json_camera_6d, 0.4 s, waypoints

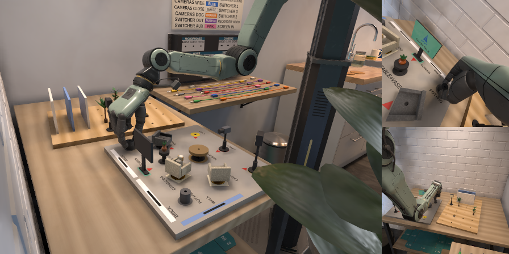R -185 42 773, -7 92 37, -63 25 -74, 7, tips 19 38 149, 21 74 150, 9 54 76, -14 52 68. Base. Camera 397, 5 -92 -40
{"arm": {"position": [-0.185, 0.042, 0.773], "rotation": [0.774, 0.286, -0.565, -0.630, 0.250, -0.735], "gripper": 0.007, "thumb": [0.019, 0.038, 0.149], "index": [0.021, 0.074, 0.150], "middle": [0.009, 0.054, 0.076], "ring": [-0.014, 0.052, 0.068]}, "base": [0.000, 0.000, 0.000]}

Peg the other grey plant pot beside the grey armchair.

{"arm": {"position": [-0.185, 0.043, 0.773], "rotation": [0.774, 0.285, -0.565, -0.629, 0.255, -0.734], "gripper": 0.010, "thumb": [0.019, 0.036, 0.149], "index": [0.021, 0.077, 0.150], "middle": [0.009, 0.054, 0.076], "ring": [-0.014, 0.052, 0.068]}, "base": [0.000, 0.000, 0.000]}
